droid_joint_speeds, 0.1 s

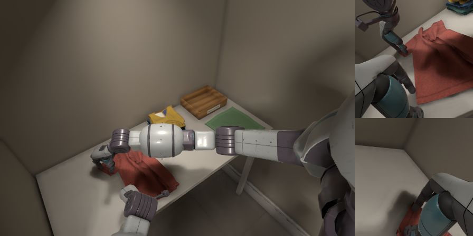R joints 57 22 -51 74 29 -56 27, 842 -79 802, 2 1 -100, 97 24 2, 20, tips 22 30 153, 23 86 154, 9 54 93. L joints 47 32 -65 113 13 -75 55, 581 -9 819, 2 0 -100, -97 25 -2, 20, tips 21 -30 154, 23 -86 155, 9 -54 93. Torso joints 539. Base. Camera 192 223 1701, 43 -60 -68, -82 -57 -2

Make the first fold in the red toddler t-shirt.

[0.00, 0.00, 0.00, 0.00, 0.00, 0.00, 0.00, 0.85, 0.001, 0.033, -0.001, 0.001, -0.021, 0.000, 0.000, 0.000, 0.000, 0.00, 0.00, 0.00, 0.00, 0.00, 0.00, 0.00, 0.83, 0.000, 0.000, 0.000, 0.000, 0.000, 0.000, 0.000, 0.000, 0.000, 0.000, 0.000, 0.000, 0.00]
